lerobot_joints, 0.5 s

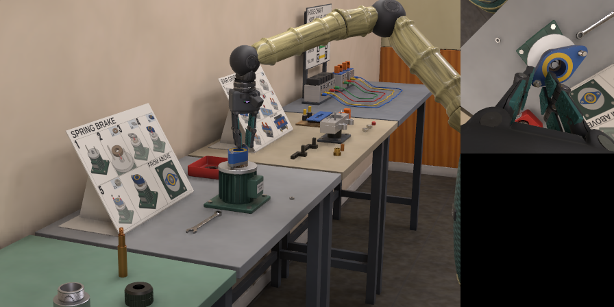R joints 140 30 41 93 -47 -74 103, 779 -192 179, 1 0 -100, 91 42 1, 22. Torso joints 490. Camera 414 1890 680, 18 -95 -25, -98 -19 0
{"j1.pos": 140.1, "j2.pos": 29.6, "j3.pos": 40.7, "j4.pos": 92.6, "j5.pos": -47.4, "j6.pos": -73.8, "j7.pos": 103.1, "grip.pos": 20, "t1.pos": 490.4}

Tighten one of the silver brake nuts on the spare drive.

{"j1.pos": 133.7, "j2.pos": 34.8, "j3.pos": 51.9, "j4.pos": 92.7, "j5.pos": -55.7, "j6.pos": -80.2, "j7.pos": 45.5, "grip.pos": 19, "t1.pos": 489.6}
